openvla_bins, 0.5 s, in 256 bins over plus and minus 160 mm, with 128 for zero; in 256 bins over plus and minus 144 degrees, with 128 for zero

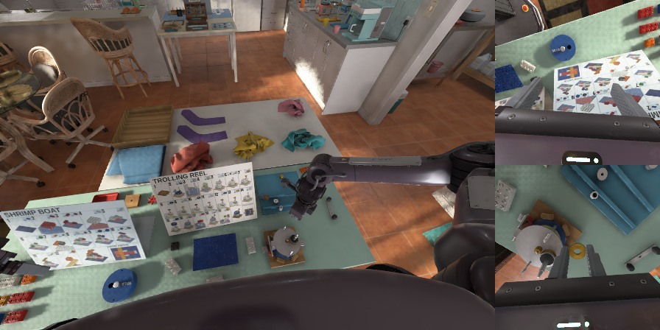R 200 196 712, 0 61 80, 61 -63 48, 27. L -560 248 435, 0 61 79, -98 -16 12, 110. Base. Camera 852, 0 -61 -79

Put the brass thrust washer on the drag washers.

128 157 67 128 120 117 51 128 129 127 128 128 128 255 128 128 128
